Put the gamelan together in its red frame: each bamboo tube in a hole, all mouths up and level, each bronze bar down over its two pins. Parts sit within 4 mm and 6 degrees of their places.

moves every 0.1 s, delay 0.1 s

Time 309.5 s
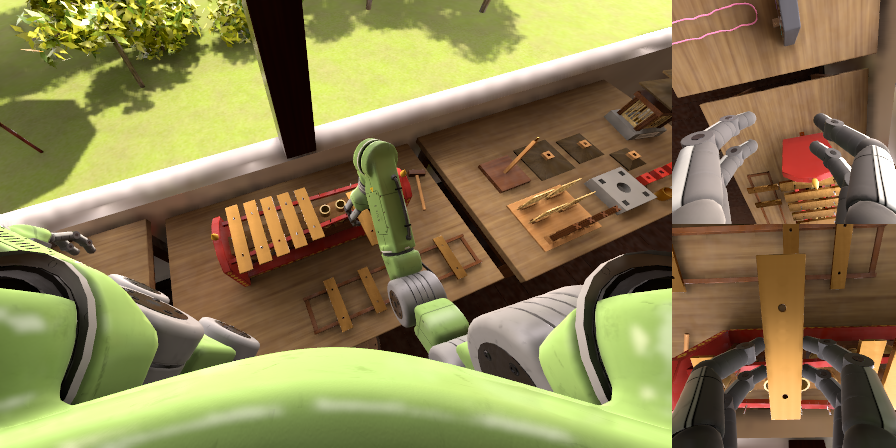C563 R519667342501600500406501465036t518474646i518526646m482526646r482474646e540632276 L352638292500600500486500599064t518540647i518461646m482461646r482540646e418604262 E500563

R453504526
R455509526
R460514523
R473518516
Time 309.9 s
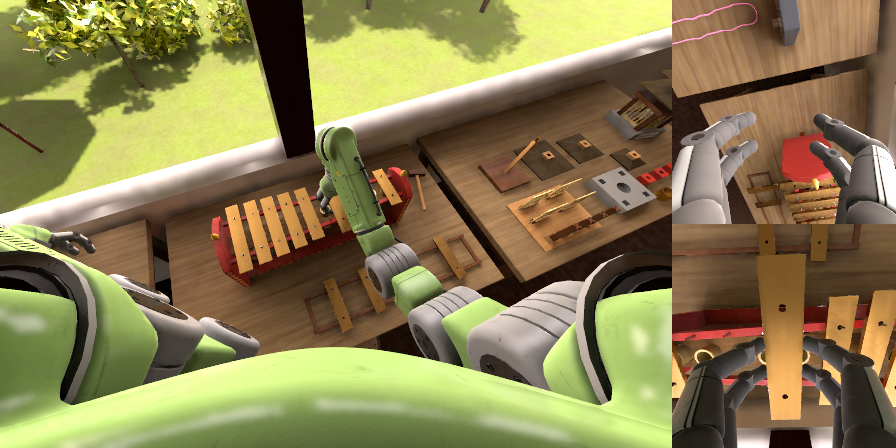C563 R499671353501600499407501465036t518474646i518526646m482526646r482474646e530629288 L353638292500600500486500599064t518540647i518461646m482461646r482540646e418604261 E500563

R487518508
R497511502
hold
R503498499
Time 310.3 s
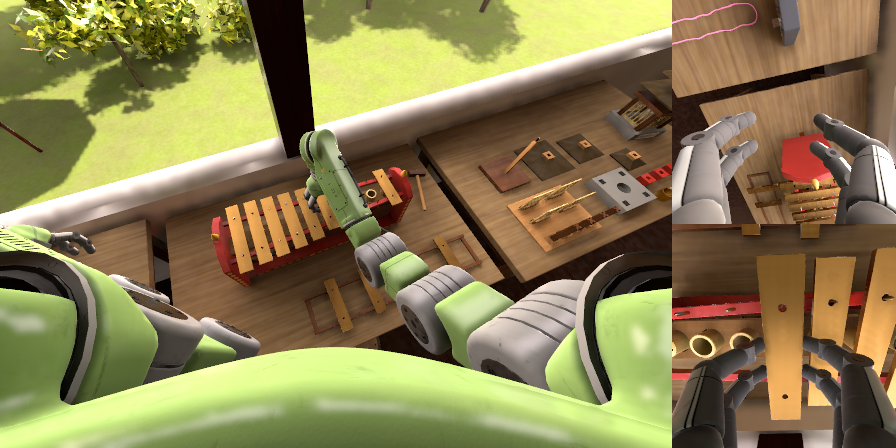C563 R493677357500600500406500465036t518474646i518526646m482526646r482474646e528629289 L353638292500600500486500599064t518540647i518461646m482461646r482540646e418603261 E500563

hold
hold
hold
R501503499
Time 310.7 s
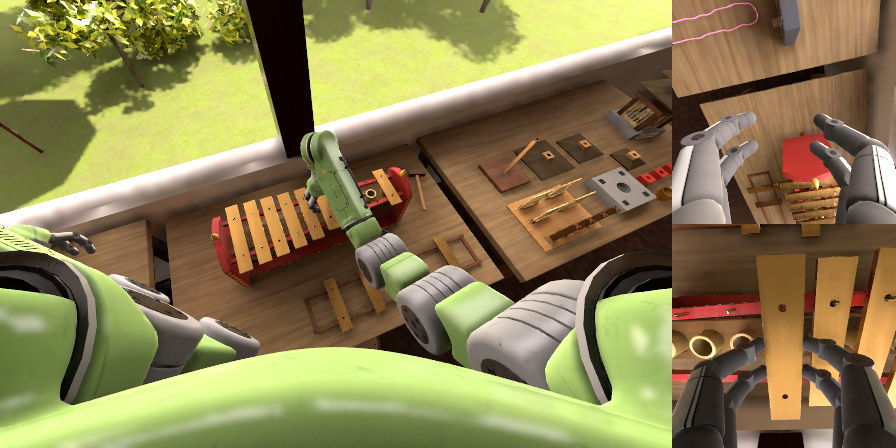C563 R493677357500600500406500465036t518474646i518526646m482526646r482474646e528629289 L353638292500600500486500599064t518540647i518461646m482461646r482540646e418603261 E500563

R501509499
R502512499
R501510499
R501506499
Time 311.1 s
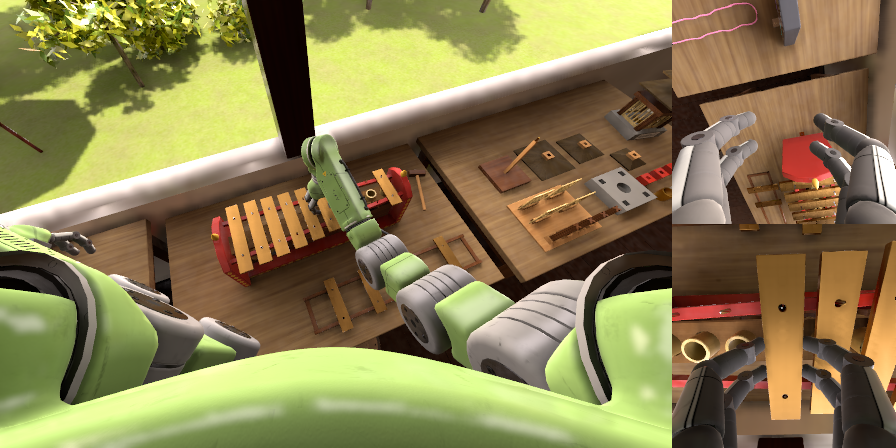C563 R494682357500600500406500465036t518474646i518526646m482526646r482474646e528630289 L353638292500600500486500599064t518540647i518461646m482461646r482540646e418603261 E500563

hold
hold
hold
R501499499t500507498i500490497m500490497r500510497
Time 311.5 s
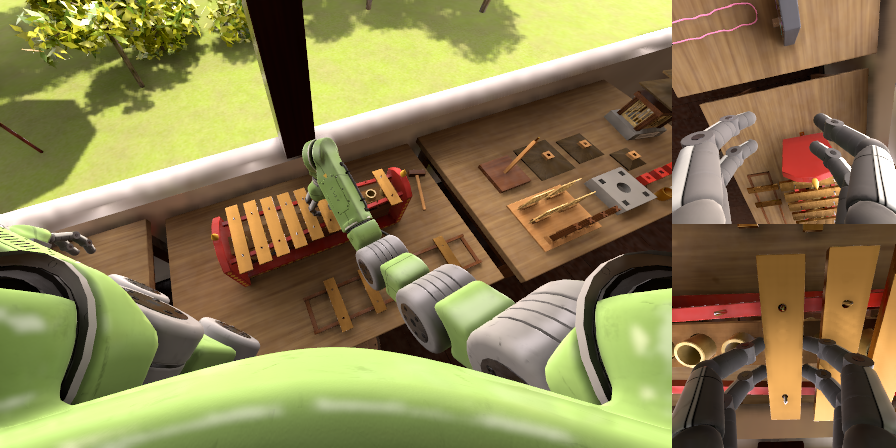C563 R494684358500600500407500465037t518473646i518526646m482526646r482473646e528630289 L353638292500600500486500599064t518540647i518461646m482461646r482540646e418604261 E500563

R501498499t500501500i500499500m500499500r500501500
R501497499t500499500i500501500m500501500r500499500
R501494498500499500500t500499500i500502500m500502500r500499500
R501485496t500498500i500502500m500502500r500499500
R502477491t500498500i500502500m500502500r500498500
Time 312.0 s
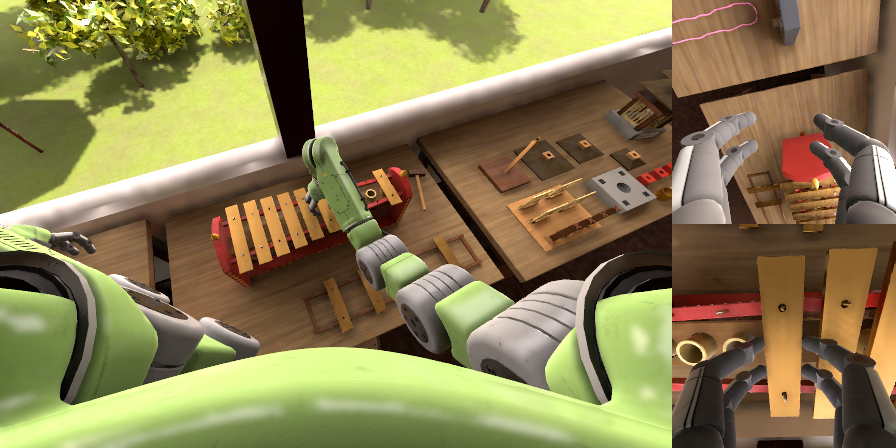C563 R494680357500600500407500464041t518471646i518528646m482528646r482471646e528630289 L353638292500600500486500599064t518540647i518461646m482461646r482540646e418604261 E500563

R505476476t500492500i500508500m500508500r500492500
R507480461t500490500i500511500m500511500r500490500
R509487451r500491500
R509494447
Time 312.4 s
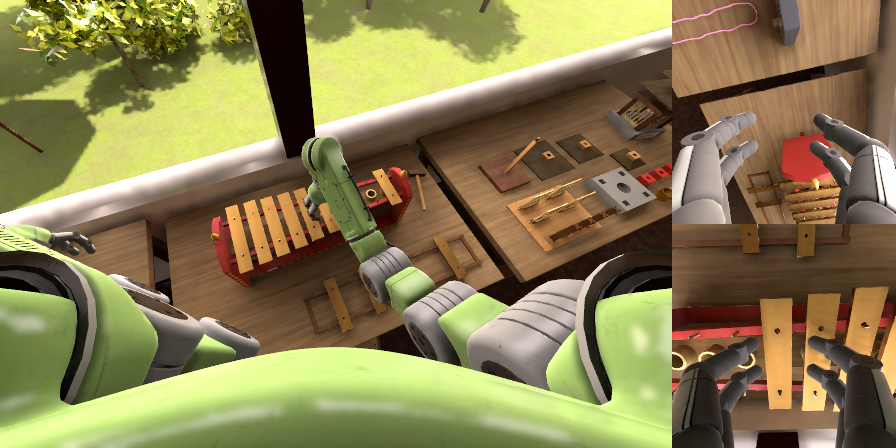C563 R496672343499600501407500464060t518462646i518538646m482538646r482462646e532635278 L353638292500600500486500599064t518540647i518461646m482461646r482540646e418603261 E500563

R509504446
R509514448
R509524451
R509531454
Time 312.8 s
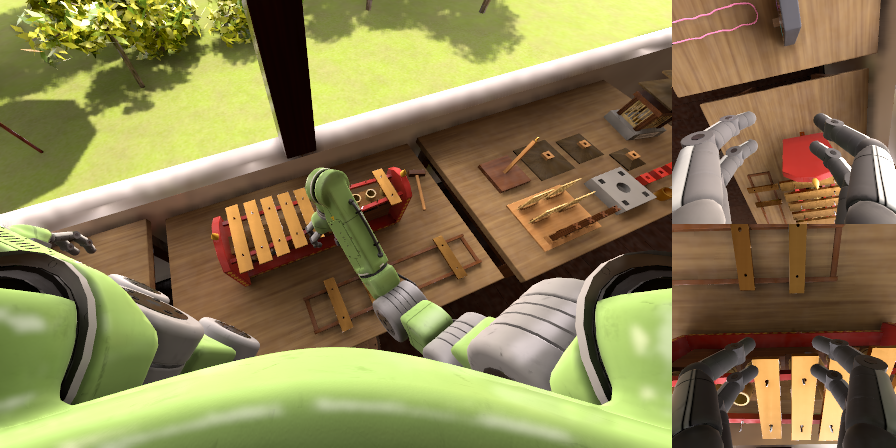C563 R499677321499600501407500464063t518461646i518540646m482540646r482460646e540642261 L353638292500600500486500599064t518540647i518461646m482461646r482540646e418604262 E500563

R508535457
R507537459
R507539462
R507541464
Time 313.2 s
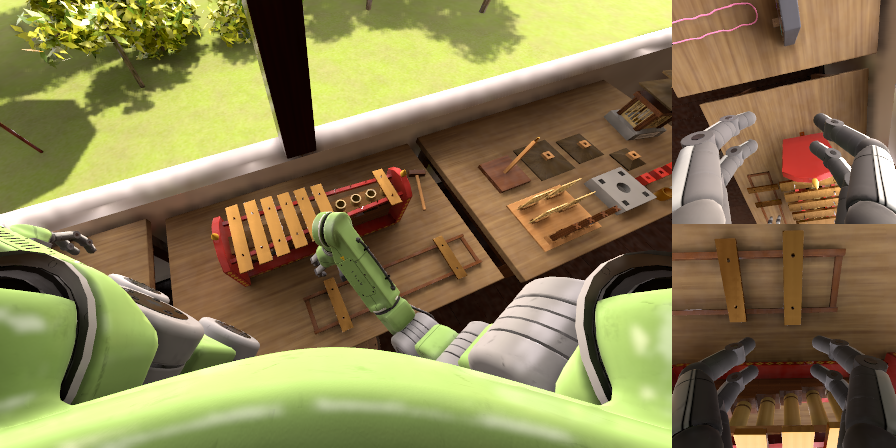C563 R501693304500600500407500464063t518461646i518540646m482540646r482460646e550647246 L353638292500600500486500599064t518540647i518461646m482461646r482540646e418604262 E500563

R506542466
R506543467
R506543469
R505541473
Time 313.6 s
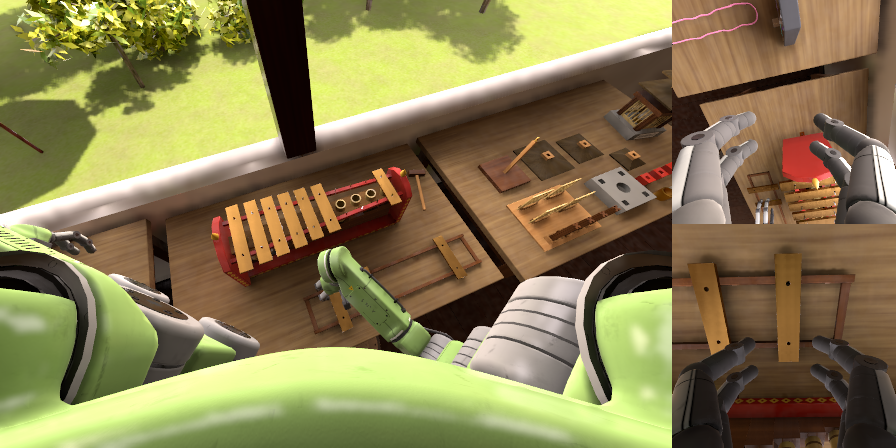C563 R503712290500600500407500464063t518461646i518540646m482540646r482460646e559647237 L352638292500600500486500599064t518540647i518461646m482461646r482540646e418604262 E500563

R504535481
R503525490e504496498
R502513496
hold
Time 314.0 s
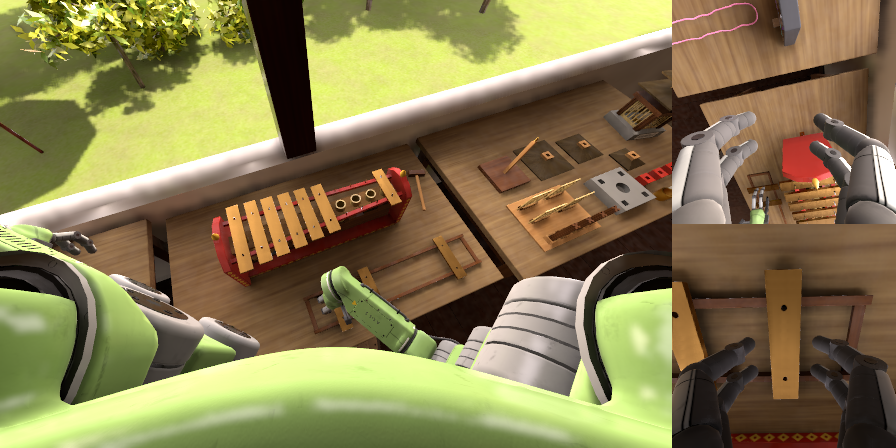C563 R504724284500600500407500464063t518461646i518540646m482540646r482460646e562647235 L352639292500600500486500599064t518540647i518461646m482461646r482540646e418604262 E500563

hold
hold
R500508500t500503500i500497500m500497500r500503500e499508501
R499516500500501500500t500508500i500492500m500492500r500508500
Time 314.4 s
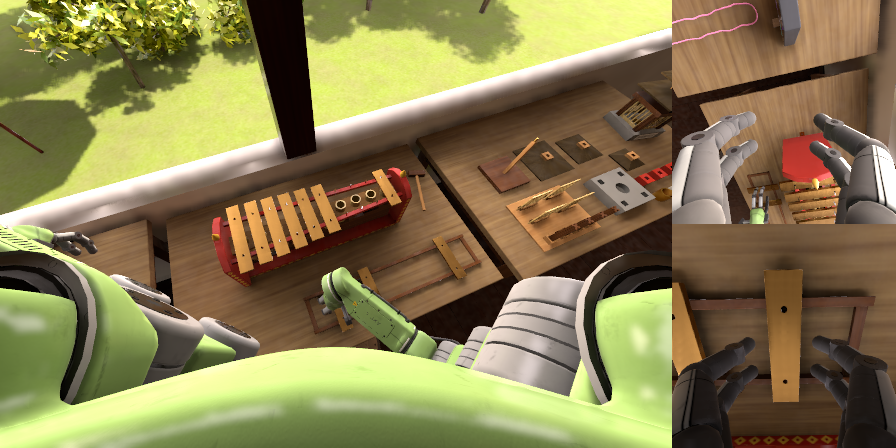C563 R504725284500600500407500464062t518461646i518539646m482539646r482461646e562647235 L352638292500600500486500599064t518540647i518461646m482461646r482540646e418604262 E500563

R500515500t500512500i500488500m500488500r500512500
R500509500t500512500i500488500m500488500r500512500
R501505499t500501500i500499500m500499500r500501500
Rt500504499i500494499m500494499r500507499
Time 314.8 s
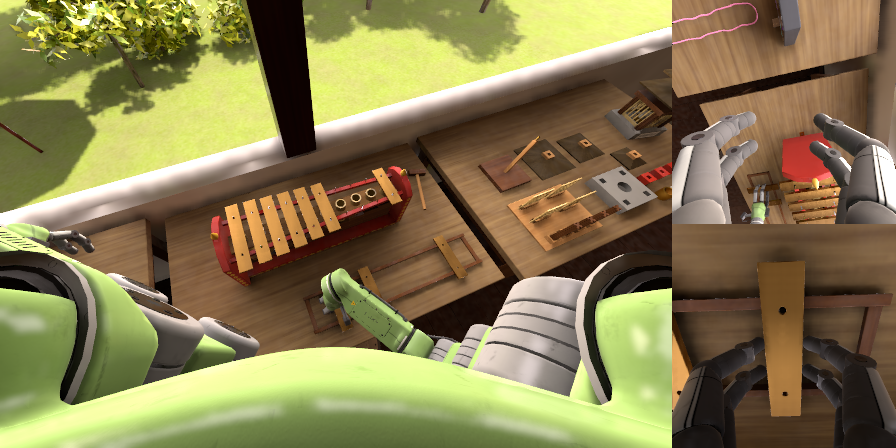C563 R504729285500600500406500465040t518472647i518528646m482529646r482472646e561647236 L352637292500600500486500599064t518540647i518461646m482461646r482540646e418603262 E500563

R501501499t500510497i500486496m500486496r500514496
Rt500516495i500477493m500477493r500523493
Rr500521494
R501498499i500480494m500480494r500520494
R501492499
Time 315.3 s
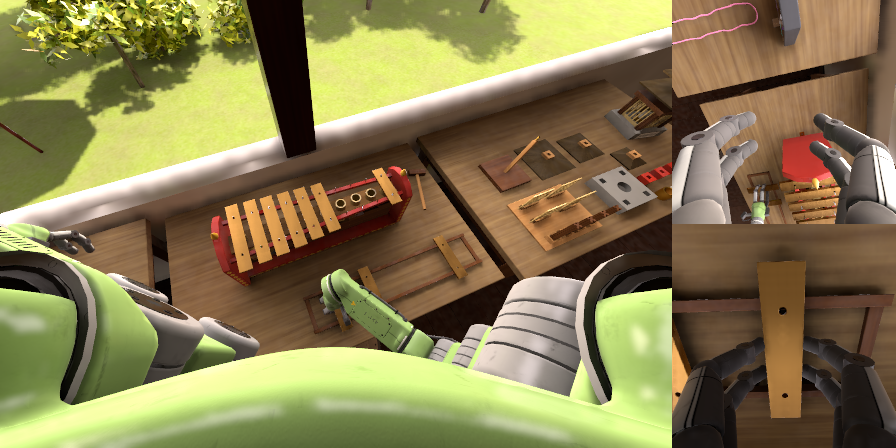C563 R504729284500600500406500465036t518474646i518526646m482526646r482474646e561647236 L352637292500600500486500599064t518540647i518461646m482461646r482540646e418603262 E500563

R500484500
R500476500
R501474499
R500482499
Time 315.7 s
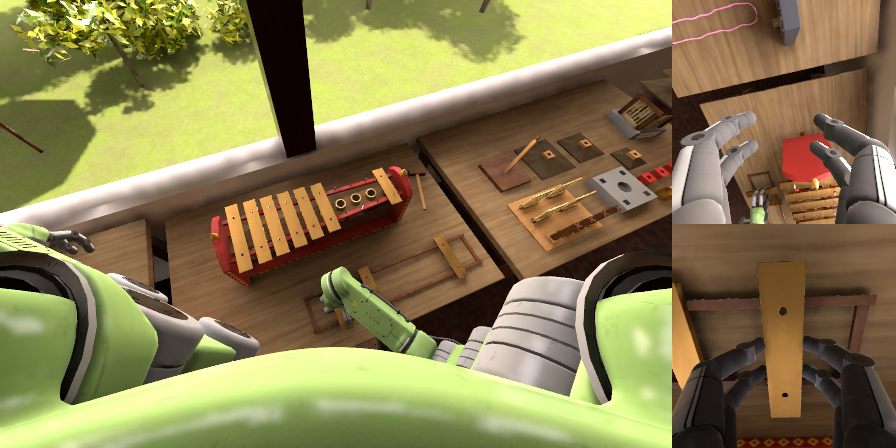C563 R504721284500600500406500465036t518474646i518526646m482526646r482474646e562647235 L352637292500600500486500599064t518540647i518461646m482461646r482540646e418603262 E500563

hold
hold
hold
R501482504
R501465509
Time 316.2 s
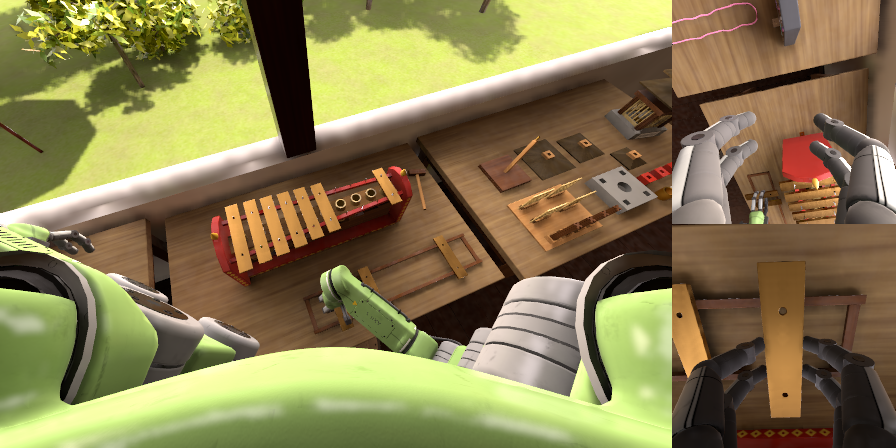C563 R504719284500600500407500465036t518474646i518526646m482526646r482474646e562647235 L352637292500600500486500599064t518540647i518461646m482461646r482540646e418603262 E500563

R501454514
R501449518
R501447521
R501447523
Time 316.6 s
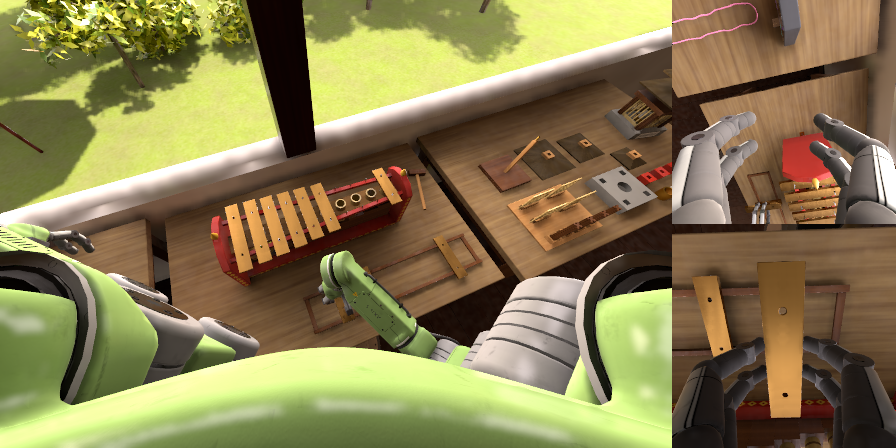C563 R504699291500600500407500465036t518474646i518526646m482526646r482474646e557647238 L352637292500600500486500599064t518540647i518461646m482461646r482540646e418603262 E500563

R501449527
R501453531
R501460538
R501466544
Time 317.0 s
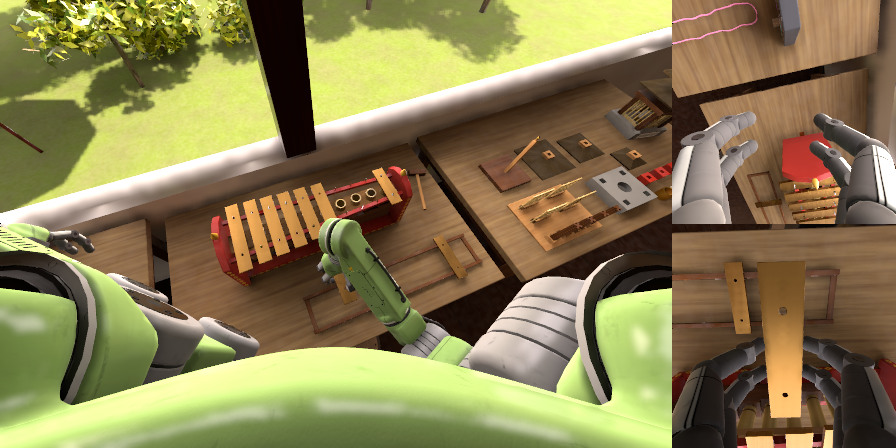C563 R505679304500600500406499465036t518474646i518526646m482526646r482474646e548642249 L352637292500600500486500599064t518540647i518461646m482461646r482540646e418603262 E500563

R503474548
R503480551
R503487553
R502493555
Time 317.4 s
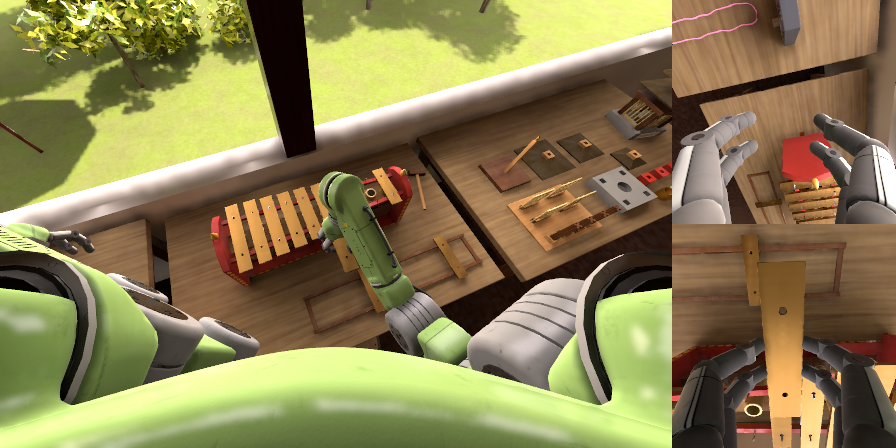C563 R506669325500600499406500465036t518474646i518526646m482526646r482474646e540634265 L352637292500600500486500599064t518540647i518461646m482461646r482540646e418603262 E500563

R502498555
R503501554
R503505552
R502508549
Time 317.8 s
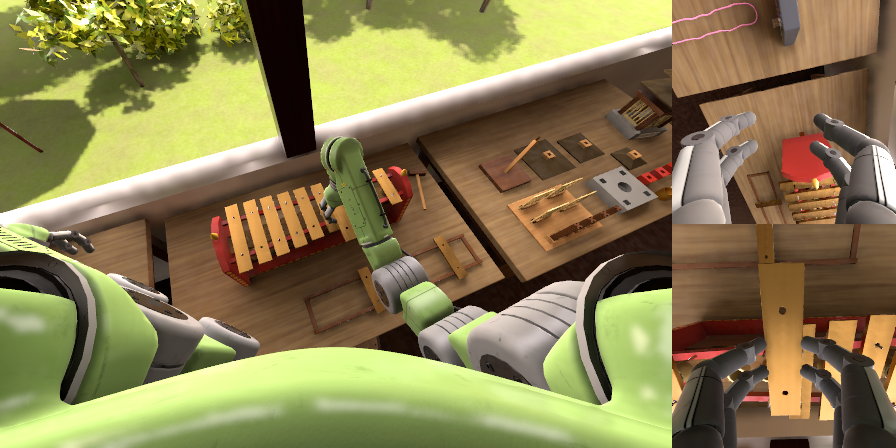C563 R507670349500600498407500465036t518474646i518526646m482526646r482474646e535630284 L353637292500600500486500599064t518540647i518461646m482461646r482540646e418603261 E500563

R501511535
R501512520
R501508508
hold
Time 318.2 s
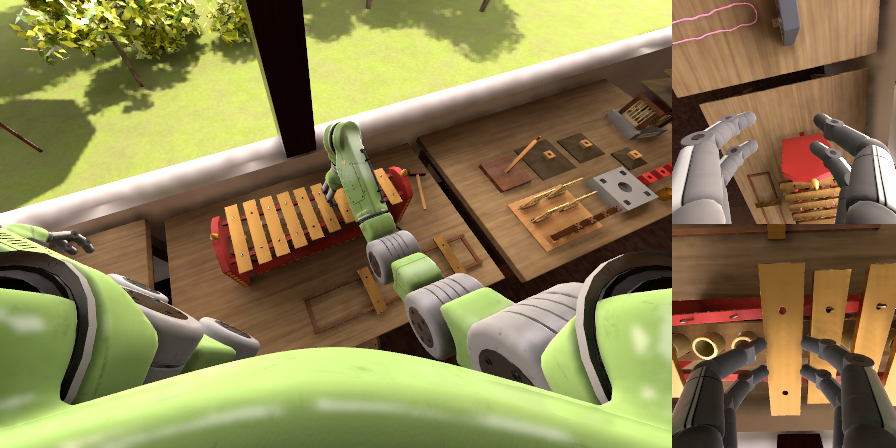C563 R508676362500600498407500465036t518474646i518526646m482526646r482474646e534628291 L353637292500600500486500599064t518540647i518461646m482461646r482540646e418603261 E500563

hold
hold
hold
hold
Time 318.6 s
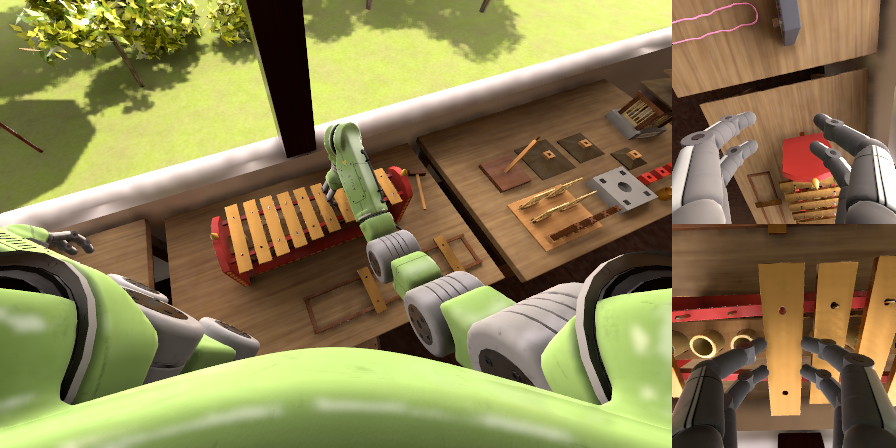C563 R508676363500600500406500465036t518474646i518526646m482526646r482474646e534628291 L353637292500600500486500599064t518540647i518461646m482461646r482540646e418603261 E500563

R500502499
R500507499
R501510499
R501509499501499500500
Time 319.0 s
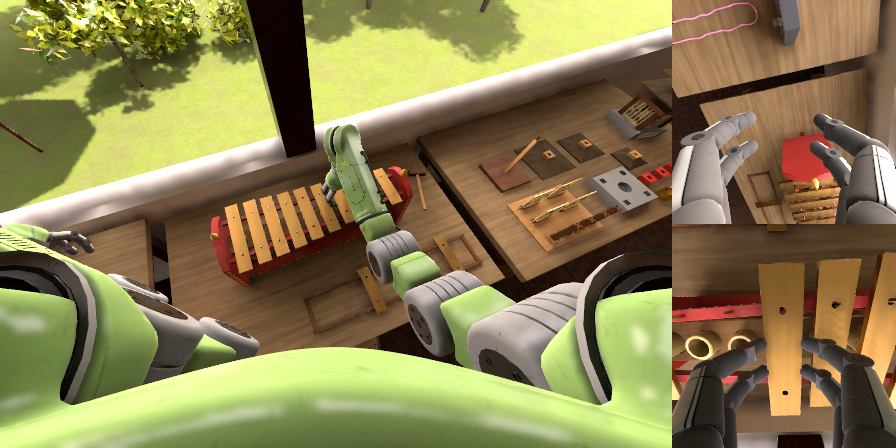C563 R507679363500600499406500465036t518474646i518526646m482526646r482474646e534629291 L353637292500600500486500599064t518540647i518461646m482461646r482540646e418603261 E500563

R501505499
R501500498
hold
hold
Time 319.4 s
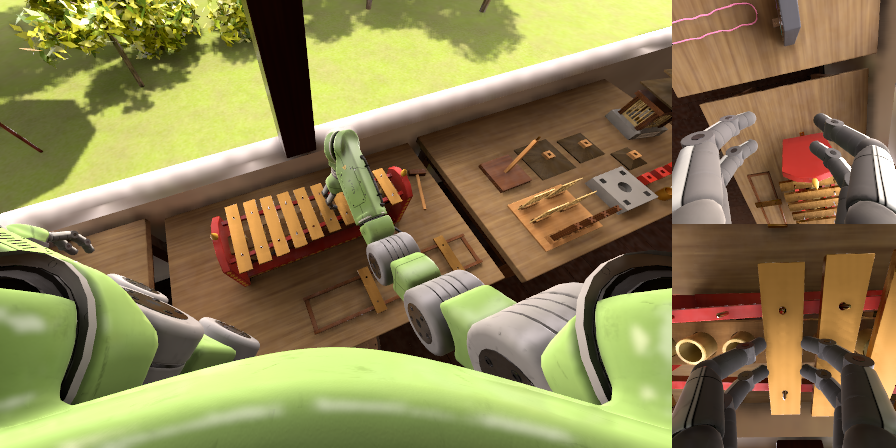C563 R507682363500600500407500464036t518474646i518526646m482526646r482474646e534630291 L353637292500600500486500599064t518540647i518461646m482461646r482540646e418603261 E500563

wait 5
R501499498t500507498i500490497m500490497r500510497
R501498498t500501500i500499500m500499500r500501500
R501497498t500499500i500501500m500501500r500499500
R501494499t500499500i500501500m500502500r500499500
R503485498t500498500i500502500m500502500r500499500
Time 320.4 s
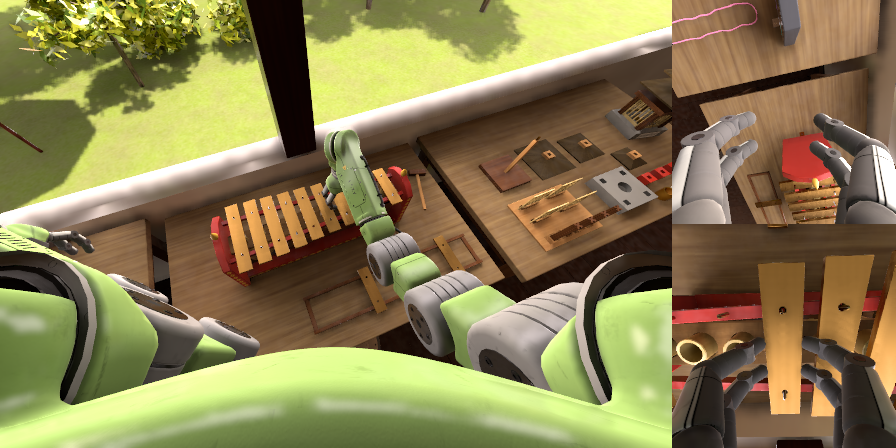C563 R507681363500600500407500464040t518472646i518528646m482528646r482472646e534629291 L353637292500600500486500599064t518540647i518461646m482461646r482540646e418603261 E500563

R508479496t500497500i500503500m500503500r500496500
R521479492t500491500i500509500m500509500r500490500
R536482488t500490500i500510500m500510500r500489500
R546490485i500508500
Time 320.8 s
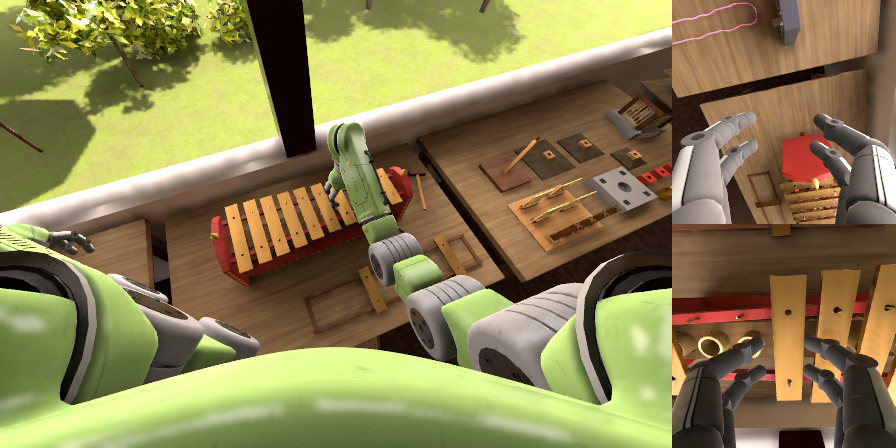C563 R514673361500600501407500464052t518466646i518533646m482534646r482466646e538630288 L353637292500600500486500599064t518540647i518461646m482461646r482540646e418603261 E500563

R551496483
R552502483m500502500
R552505483
R551508483
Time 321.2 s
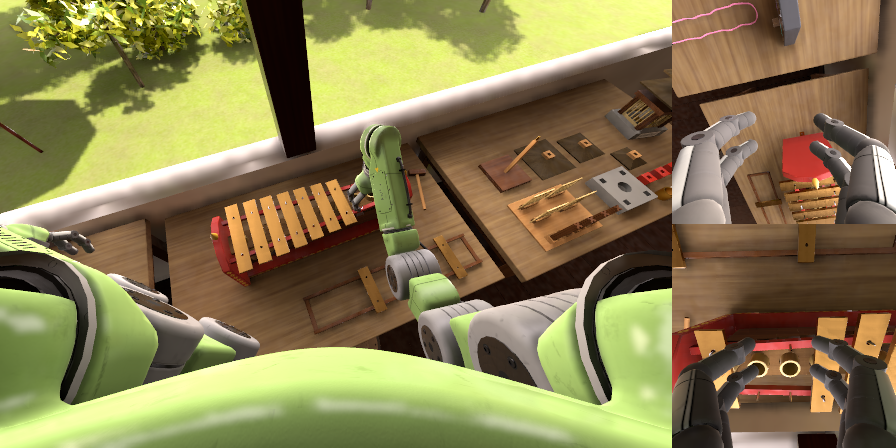C563 R534672354499600501407500464062t518461646i518539646m482539646r482460646e547633279 L352637292500600500486500599064t518540647i518461646m482461646r482540646e418603262 E500563

R550511483
R550514483
R549517484
R549519484
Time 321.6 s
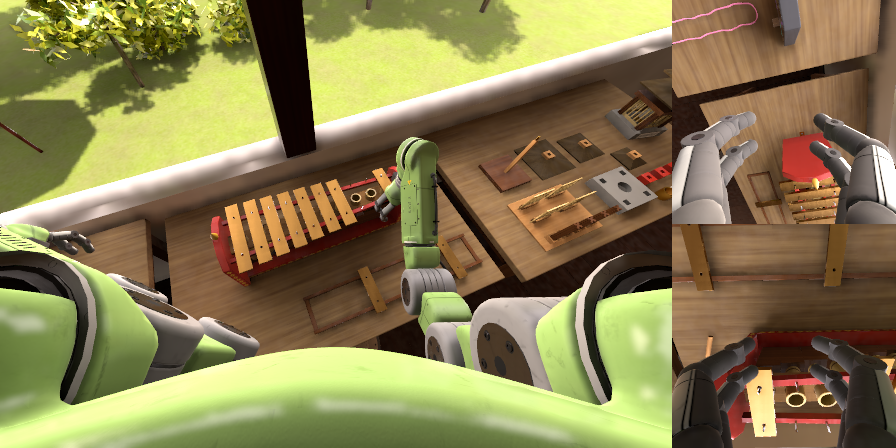C563 R556677346499600501407500464062t518461646i518539646m482539646r482460646e553637271 L352637292500600500486500599064t518540647i518461646m482461646r482540646e418603262 E500563

R548520484
R546522484
R545524485
R544526485
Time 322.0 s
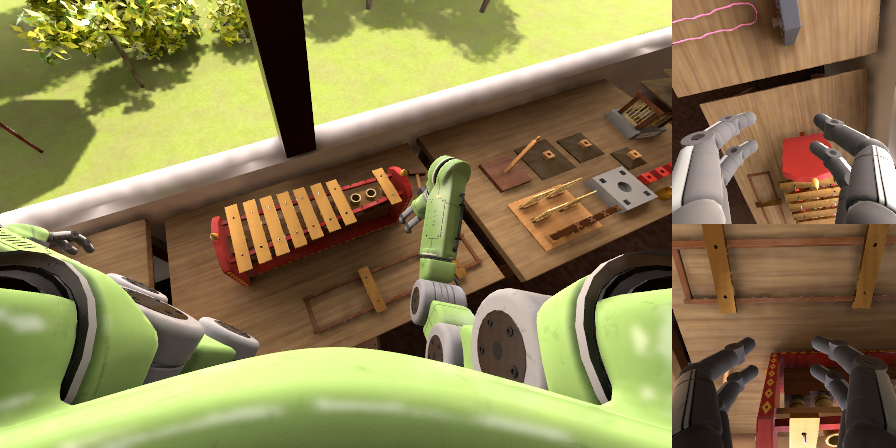C563 R576686340499600500407500464062t518461646i518539646m482539646r482460646e557640266 L352637292500600500486500599064t518540647i518461646m482461646r482540646e417603262 E500563

R544527486500501499500
R543529486
R542530486
R540531486
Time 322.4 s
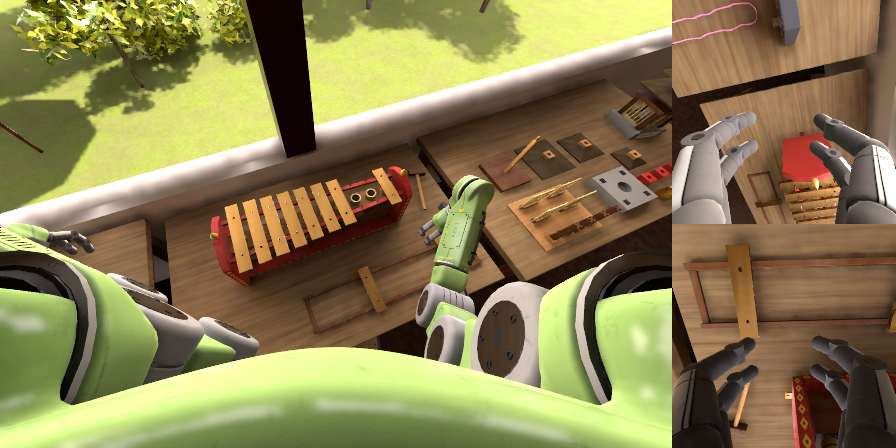C563 R595699333499600500407499464062t518461646i518539646m482539646r482460646e562642264 L352637292500600500486500599064t518540647i518461646m482461646r482540646e417603262 E500563

R539532487
R536535488
R531535490
R520530493
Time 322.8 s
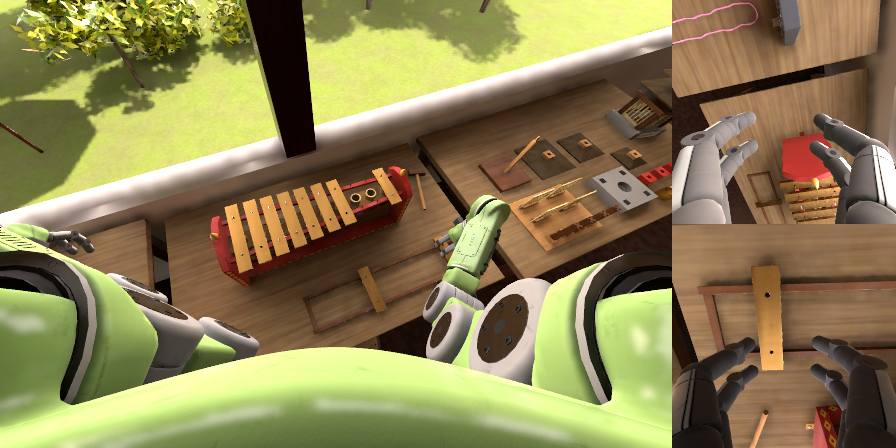C563 R611714328499600500407499464062t518461646i518539646m482539646r482460646e567642266 L352637292500600500486500599064t518540647i518461646m482461646r482540646e417603262 E500563

R510523497
R503513499
R501503499
hold
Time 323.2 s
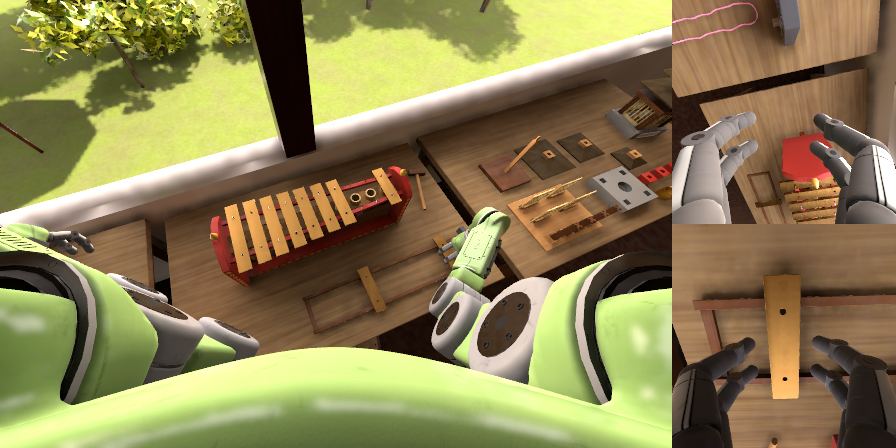C563 R615722327500600500407500464062t518461646i518539646m482539646r482460646e569642267 L352637292500600500486500599064t518540647i518461646m482461646r482540646e417603262 E500563

hold
hold
hold
R500500500
hold
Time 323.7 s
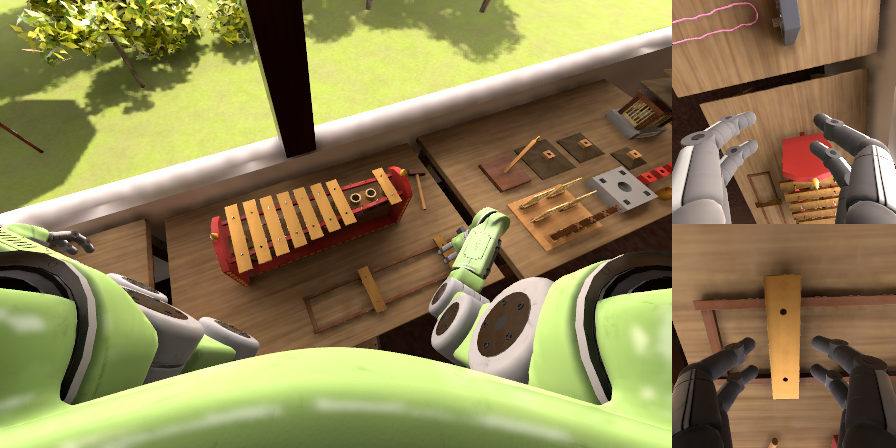C563 R615722327500600500407500465062t518461646i518539646m482539646r482460646e569642267 L352637292500600500486500599064t518540647i518461646m482461646r482540646e417603262 E500563

hold
hold
R500509499t500505500i500495500m500495500r500506500
R500517499t500511500i500489500m500489500r500511500
R500516499t500512500i500488500m500488500r500512500
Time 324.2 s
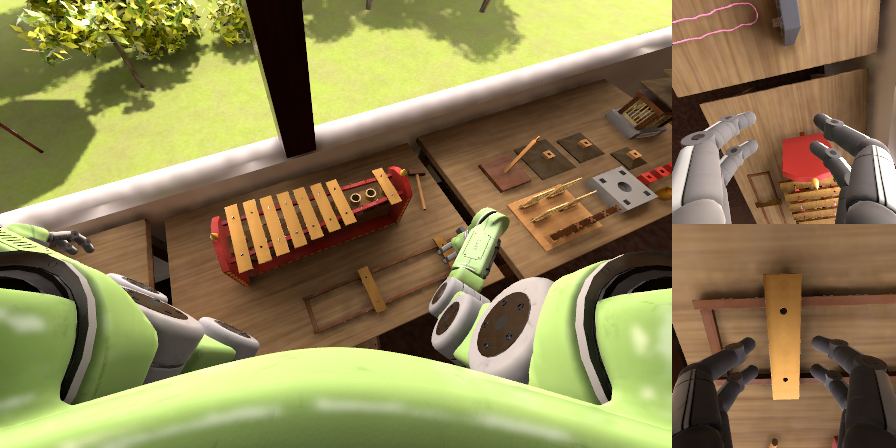C563 R614725327500600500407500464057t518464646i518537646m482537646r482463646e569642268 L352637292500600500486500599064t518540647i518461646m482461646r482540646e417603262 E500563

R500511499t500511500i500488500m500488500r500512500
Rt500502500i500496500m500496500r500504500
R500501499t500506499i500490498m500490498r500510498
Rt500512496i500482494m500482494r500517494
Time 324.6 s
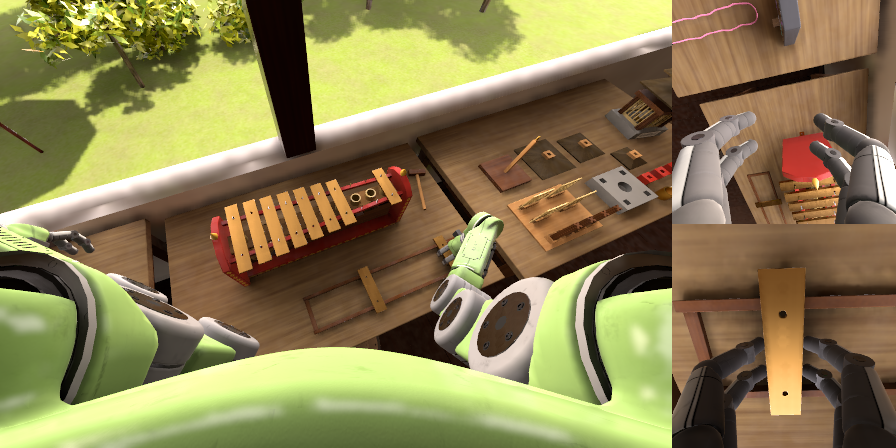C563 R614729327500600500407500464039t518472647i518528647m482528647r482472647e570641269 L352637292500600500486500599064t518540647i518461646m482461646r482540646e417603262 E500563

Rt500515495i500479493m500480493r500521493
Rm500481494
R500499499
R500492499
R500484499
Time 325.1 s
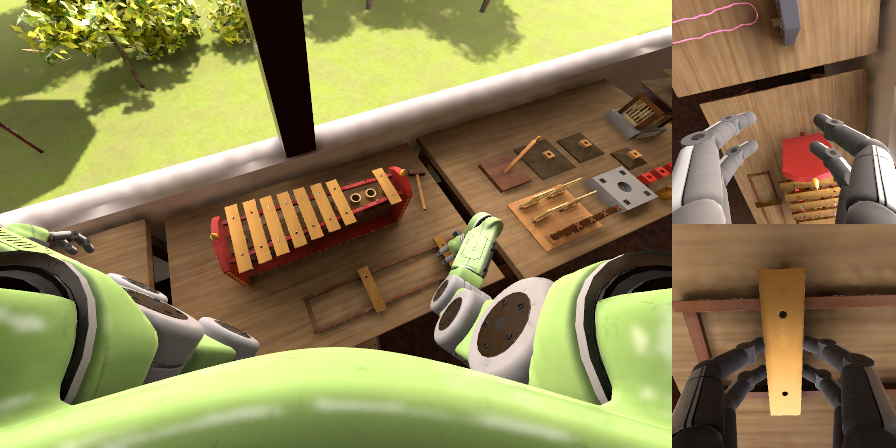C563 R614729326500600500407500464036t518474646i518526646m482526646r482474646e569642268 L352637292500600500486500599064t518540647i518461646m482461646r482540646e417603262 E500563

R501476500
R501473500
R500481500
hold
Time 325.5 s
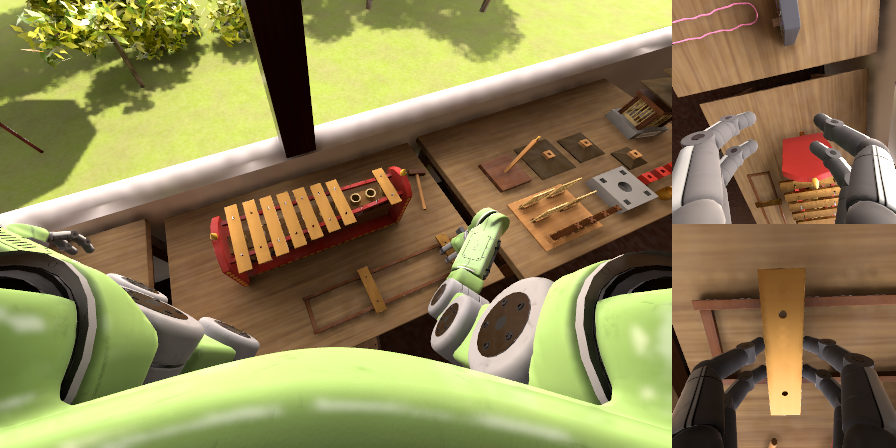C563 R614720327501600500407501464036t518474646i518526646m482526646r482474646e568642266 L352637292500600500486500599064t518540647i518461646m482461646r482540646e417603262 E500563

hold
hold
R492484500
R482468501
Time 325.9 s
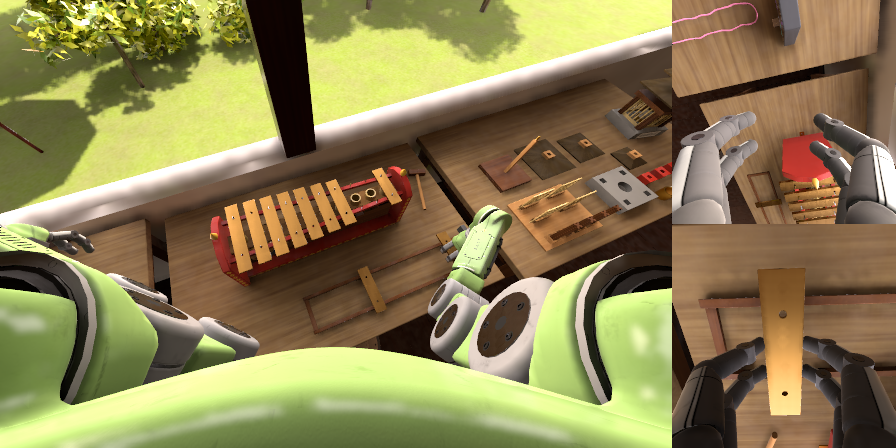C563 R614719326500600500407500465036t518474646i518526646m482526646r482474646e567642265 L352637292500600500486500599064t518540647i518461646m482461646r482540646e417603261 E500563

R474458503
R468455504
R464454506
R462456507
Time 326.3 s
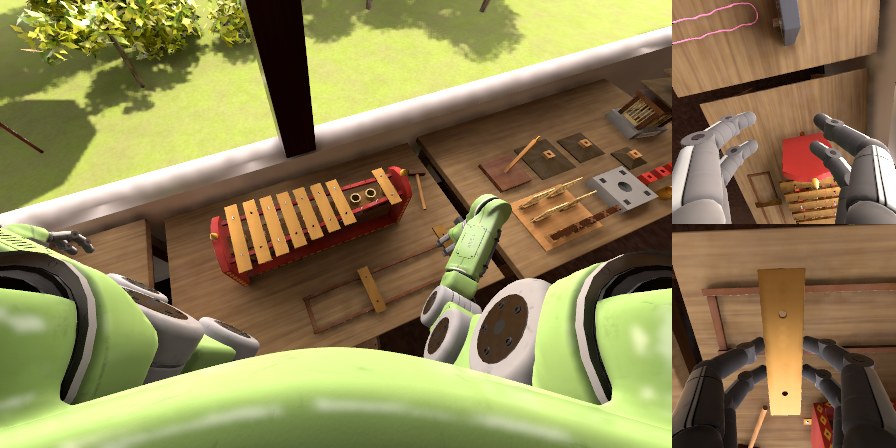C563 R602701329501600500407501465036t518474646i518526646m482526646r482474646e561642262 L352637292500600500486500599064t518540647i518461646m482461646r482540646e417603262 E500563

R460459509
R458463510
R456467512
R453471514
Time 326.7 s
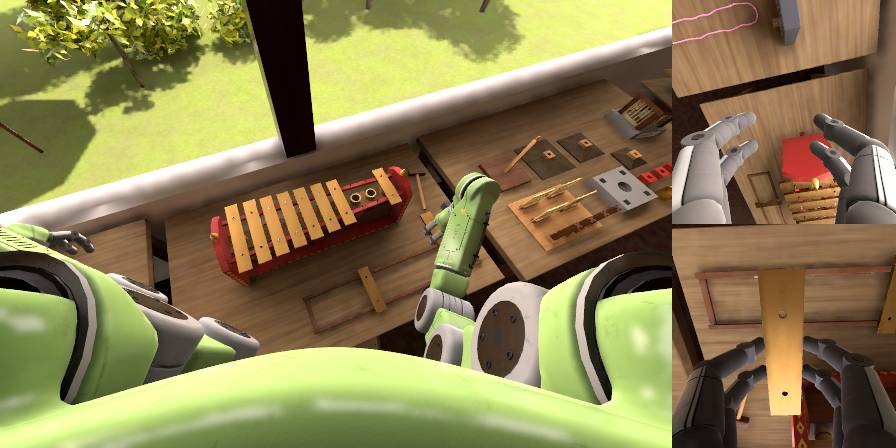C563 R584685333501600500406501465036t518474646i518526646m482526646r482474646e557640263 L352637292500600500486500599064t518540647i518461646m482461646r482540646e417603262 E500563

R452474516
R451477518
R450481521
R451485522
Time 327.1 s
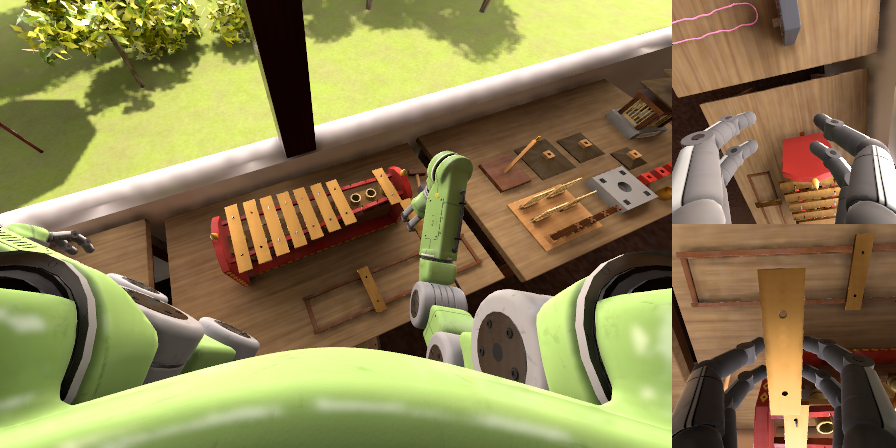C563 R564675341501600500406501465036t518474646i518526646m482526646r482474646e553636270 L352637292500600500486500599064t518540647i518461646m482461646r482540646e417603262 E500563

R452488524
R452491526
R452494528
R453497529
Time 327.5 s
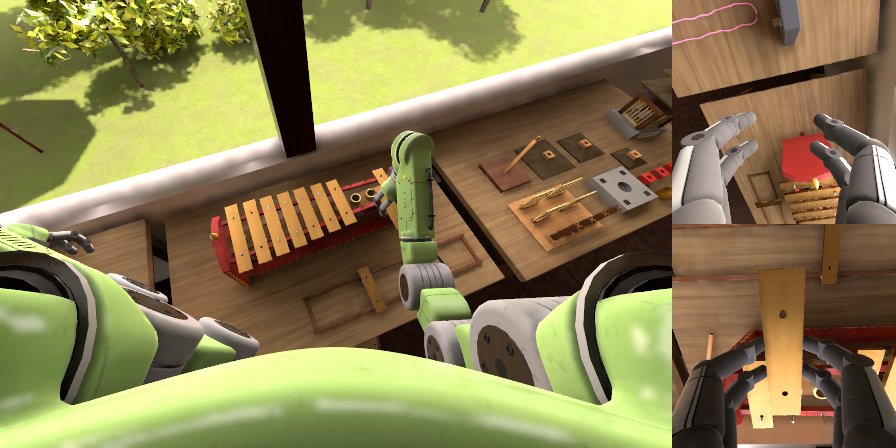C563 R542671353501600500406501465036t518474646i518526646m482526646r482474646e547633281 L352637292500600500486500599064t518540647i518461646m482461646r482540646e418603261 E500563

R456500529
R460503528
R471508521
R484511513
